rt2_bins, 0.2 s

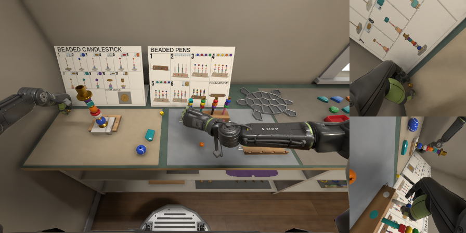R 515 -69 90, 91 0 -42, 0 100 0, 12, tips 15 28 125, 15 65 126, 6 43 74, -10 41 66, -22 40 59. L 601 565 16, 1 23 -97, -100 0 -1, 13, tips 15 -27 124, 15 -66 125, 6 -44 75, -10 -40 66, -21 -39 59. Base. Head 0 50. Camera 99 1 567, 64 0 -77, 0 -100 0

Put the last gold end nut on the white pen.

0 128 128 128 128 128 128 225 128 128 128 128 128 128 128 128 128 128 128 128 128 128 128 128 128 128 128 128 128 221 128 128 128 128 128 128 128 128 128 128 128 128 128 128 128 128 128 128 128 128
